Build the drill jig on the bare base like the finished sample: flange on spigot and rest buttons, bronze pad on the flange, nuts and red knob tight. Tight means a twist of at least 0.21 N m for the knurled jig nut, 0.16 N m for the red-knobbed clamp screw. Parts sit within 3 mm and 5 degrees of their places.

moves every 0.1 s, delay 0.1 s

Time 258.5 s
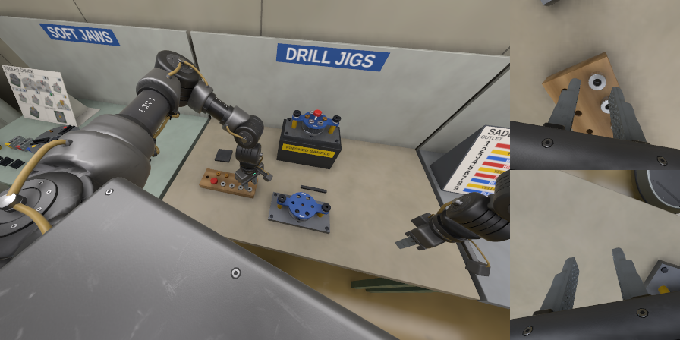C554 R615639281500600500405500468040e649545238 L495662345500600500424500435034e449556360 E528554

hold
hold
L499505500
L498510500
L497516500
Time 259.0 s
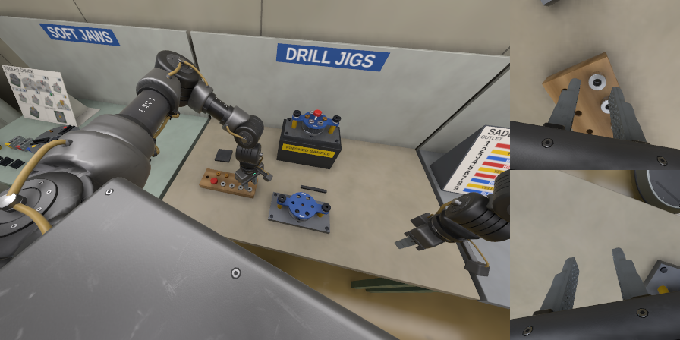C554 R615639281500600500405500468040e649545238 L495663345500600500424500435034e449556360 E528554

L498518500
L498517499
L499513499
L500508500
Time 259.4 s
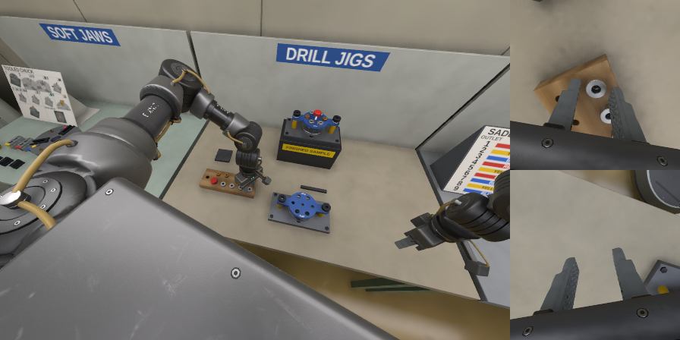C554 R615639281500600500405500468040e649545238 L494669345500600500424500435034e449561360 E528554

hold
hold
L500500499500499500466
hold
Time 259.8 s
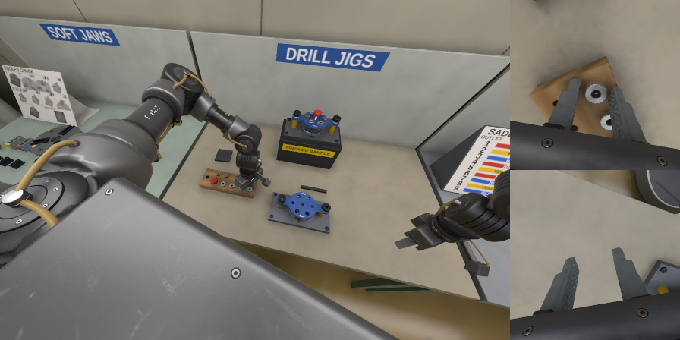C554 R615639281500600500405500468040e649545238 L494671345500600500424500435034e449562360 E528554

hold
hold
hold
hold
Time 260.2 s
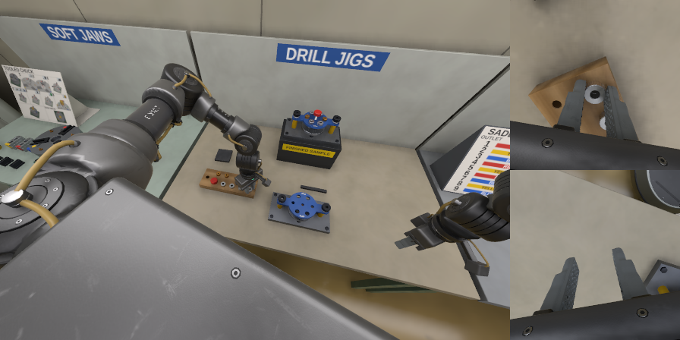C554 R615639281500600500405500468040e649545238 L494671344500600500424500435022e449563360 E528554

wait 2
L500494500
L500487500
L500476500501500499500
L502468500
L510461497
